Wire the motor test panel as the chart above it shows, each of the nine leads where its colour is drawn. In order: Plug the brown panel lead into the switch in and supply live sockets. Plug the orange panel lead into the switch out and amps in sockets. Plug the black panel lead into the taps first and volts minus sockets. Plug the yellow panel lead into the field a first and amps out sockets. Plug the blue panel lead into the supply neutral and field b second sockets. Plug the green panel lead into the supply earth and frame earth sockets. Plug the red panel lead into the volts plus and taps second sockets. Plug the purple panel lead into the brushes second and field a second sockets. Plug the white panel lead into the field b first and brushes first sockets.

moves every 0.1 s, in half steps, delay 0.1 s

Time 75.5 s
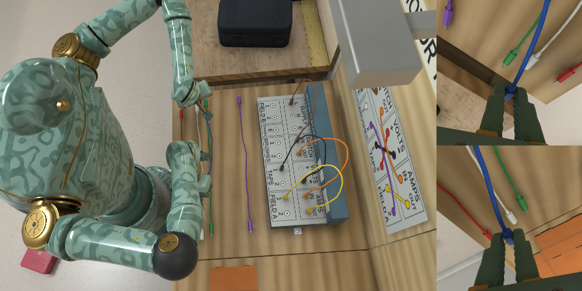C567 R464748306507591460596483477012e461669263 L465749401506592539410522462012e447670444

R541448541525514485500 L566456486474482479500
R543448543527516485500 L567462489476482479500
R545450543527516485500 L568468487476480479500
R545458543525514485500 L568480485474480479500
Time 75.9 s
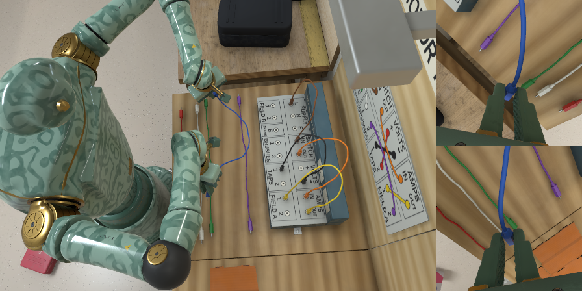C567 R474737316514597478590478462012e458664259 L480741398516596523421526445012e443670449

R546468546525514485500 L570492485474482477500
R548482548527516487500 L572500485474482477500
R549496550527516487500 L574504486474480479500
R549504550525514485500 L572506485474480479500
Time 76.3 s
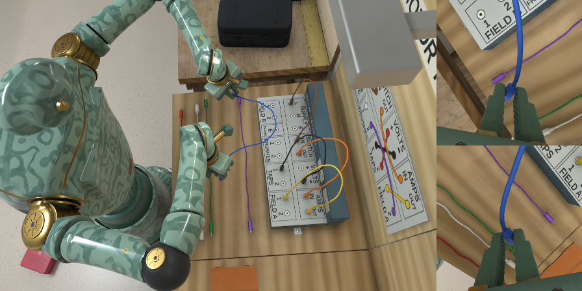C567 R485733326522597495582478447012e459666259 L496741395529595508435526428012e443675451

R551506553526514483500 L572508485474482479500
R551506555527516485500 L572506485474482477500
R551508553527516485500 L572506483474480477500
R551506551527514485500 L572506483474480479500
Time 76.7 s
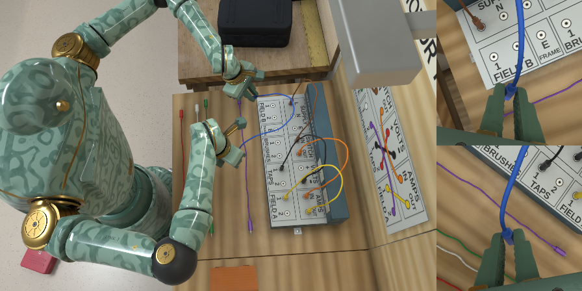C567 R496734338534594510573481434012e462673263 L513742392544590495451520415012e444682451

R549506552527514485500 L572506485476482479500
R549506552527516485500 L568512487478484479500
R551508551527516485500 L562520485477484481500
R546514546528514483500 L556526486481486484500
